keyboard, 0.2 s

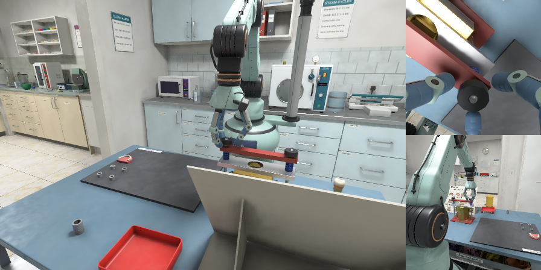R 66 199 537, -1 100 0, -97 0 24, 44, tips 0 -30 146, 26 15 146, -26 15 146. Base. Camera 1262, 0 32 95, 100 0 0

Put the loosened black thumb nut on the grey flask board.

> e23 l1
